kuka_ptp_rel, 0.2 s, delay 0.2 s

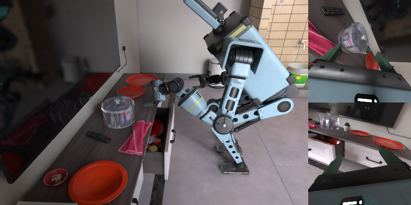R joints -5 -3 34 114 123 -50 47, 320 -367 495, 96 27 -7, 27 -88 40, 110. L joints 51 24 -3 127 -152 67 57, 612 253 655, 85 -27 -46, 17 -68 72, 104. Torso joints 141. Base. Camera 404 1343 1182, 13 -88 -46, -99 -13 -3

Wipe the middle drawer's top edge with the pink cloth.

L: PTP_REL {A1 3.00, A2 -0.79, A3 -1.67, A4 -3.83, A5 -3.34, A6 6.29, A7 2.57}
L: GRIP(101.0)
